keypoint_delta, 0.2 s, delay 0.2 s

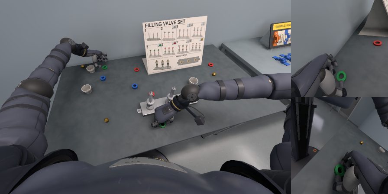R 84 505 165, 2 100 -9, -96 0 -29, 19, tips 17 22 106, 17 68 107, 6 44 72, -10 40 65, -21 40 58. L -302 473 595, 31 94 -14, -40 0 -92, 29, tips 15 -16 107, 16 -78 108, 6 -44 74, -10 -40 66, -21 -39 60. Base. Camera 504, 0 83 55, 100 0 0

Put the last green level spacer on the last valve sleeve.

R502462503483500492512500506t501507498i501492498m500500495r500500496l500500497 L500500500502500504498500496t500500500i500499499m500500500r500499499l500500500 B500500500
